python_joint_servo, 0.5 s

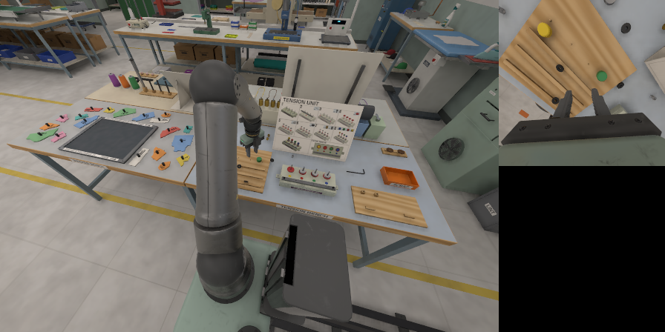R joints 73 34 -15 102 12 45 -57, 89 -516 119, 0 0 -100, -60 -80 0, 37. Torso joints 509. Base. Camera -47 75 736, 16 -62 -77, -97 -25 0
arm.servo_j([1.275, 0.600, -0.263, 1.788, 0.206, 0.782, -0.995])
arm.gripper.move(0.037)
torso.move(0.509)
base.move(0.000, 0.000, 0.000)

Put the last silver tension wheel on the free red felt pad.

arm.servo_j([1.276, 0.600, -0.263, 1.789, 0.206, 0.782, -0.996])
base.move(0.012, 0.000, 0.000)
